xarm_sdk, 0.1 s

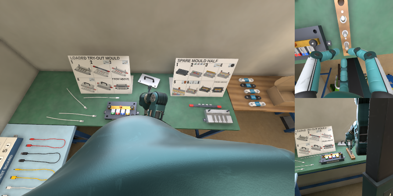R 377 -84 115, 2 0 -100, -81 -59 -1, 27, tips 0 -22 152, 18 11 152, -19 11 152. Base. Camera 93 -16 820, 45 -11 -89, -24 -97 0
arm.set_servo_cartesian([376.7, -83.7, 115.4, -179.2, -0.4, -53.6])
arm.set_gripper_position(154)
arm.move_thumb(0.0, -22.0, 152.1)
arm.move_index(18.5, 10.7, 151.9)
arm.move_middle(-18.8, 10.9, 152.5)
base.move(0.0, 0.0, 0.0)

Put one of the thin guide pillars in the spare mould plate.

arm.set_servo_cartesian([376.0, -93.9, 102.4, -180.2, 0.3, -52.8])
arm.set_gripper_position(158)
arm.move_thumb(0.0, -22.3, 152.2)
arm.move_index(18.8, 11.1, 152.0)
arm.move_middle(-19.0, 11.3, 152.7)
